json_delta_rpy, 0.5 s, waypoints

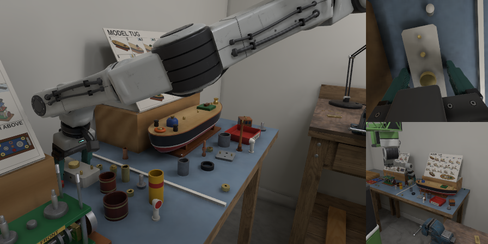R 942 135 21, 25 -5 -97, -21 -98 0, 78. Base. Camera 466 618 376, 29 -90 -32, -95 -31 3

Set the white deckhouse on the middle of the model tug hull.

{"arm": {"position": {"x": 0.0, "y": 0.1, "z": 0.0}, "rotation": {"roll": 0.1, "pitch": -0.3, "yaw": 0.6}, "grip": 0.68}, "base": {"forward": -0.4, "left": 0.0, "turn_left": 0.0}}
